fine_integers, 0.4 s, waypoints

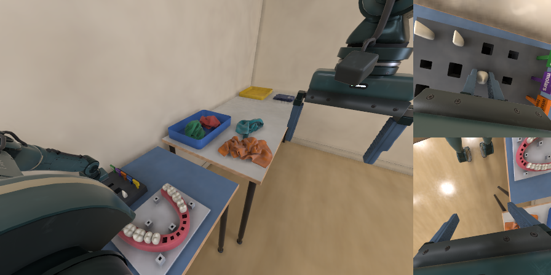R 417 6 493, 0 0 -100, 0 100 0, 110. L 192 750 58, -3 34 -94, 100 5 -1, 24. Base. Camera 103 52 646, 70 49 -52, 58 -82 0
41664,578,49334,-6,-31415,-8,11000,19154,74986,5844,-19816,-20735,-3324,2398,0,0,0

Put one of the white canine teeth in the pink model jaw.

41676,584,49258,-5,-31415,-6,11000,19154,74986,7844,-19709,-20826,-3429,1991,10,-8,1
